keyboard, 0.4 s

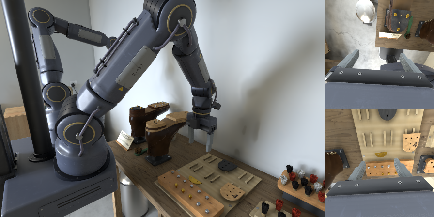R 145 318 617, 0 100 0, 63 0 -78, 77. L -270 133 977, 0 100 0, 63 0 -78, 110. Base. Camera 473, 0 27 96, 100 0 0

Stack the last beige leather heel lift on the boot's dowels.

R> d59 f50 s47
